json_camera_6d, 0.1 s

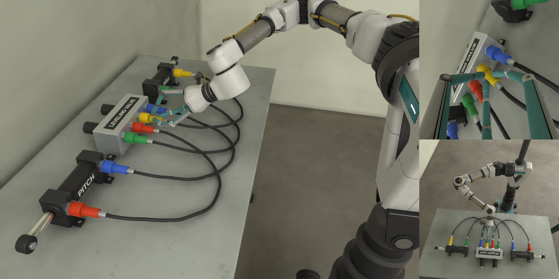R -166 -73 1037, -79 29 54, 54 76 37, 19, tips 0 -17 199, 16 6 199, -14 -1 199. Base. Camera 644, 0 -79 -61
{"arm": {"position": [-0.166, -0.073, 1.037], "rotation": [0.301, -0.585, 0.754, 0.536, 0.757, 0.373], "gripper": 0.019, "thumb": [0.000, -0.017, 0.199], "index": [0.016, 0.006, 0.199], "middle": [-0.014, -0.001, 0.199]}, "base": [0.000, 0.000, 0.000]}

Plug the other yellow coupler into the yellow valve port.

{"arm": {"position": [-0.155, -0.076, 1.032], "rotation": [0.284, -0.588, 0.757, 0.568, 0.739, 0.362], "gripper": 0.040, "thumb": [0.000, -0.026, 0.199], "index": [0.024, 0.014, 0.200], "middle": [-0.023, 0.013, 0.200]}, "base": [0.000, 0.000, 0.000]}
